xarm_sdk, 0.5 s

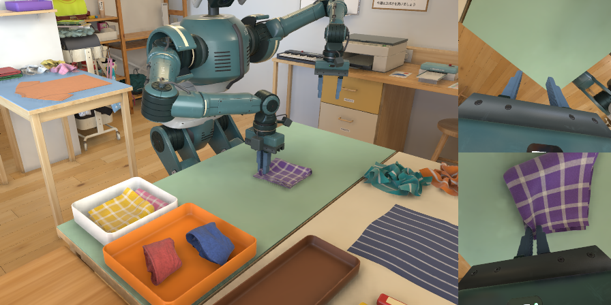R 390 -161 25, -1 0 -100, 100 2 -1, 9. L 377 215 169, -1 0 -100, -87 -49 1, 49. Base. Camera 1028 -982 565, -62 66 -42, 73 69 -1
right.set_servo_cartesian([389.7, -160.8, 25.5, -179.5, -0.2, 91.4])
right.set_gripper_position(68)
left.set_servo_cartesian([376.6, 214.7, 169.3, 179.3, 0.1, -60.6])
left.set_gripper_position(382)
base.move(0.0, 0.0, 0.0)

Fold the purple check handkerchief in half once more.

right.set_servo_cartesian([388.3, -167.7, 27.9, -179.5, -0.2, 91.4])
right.set_gripper_position(1)
base.move(0.1, -0.1, 0.0)
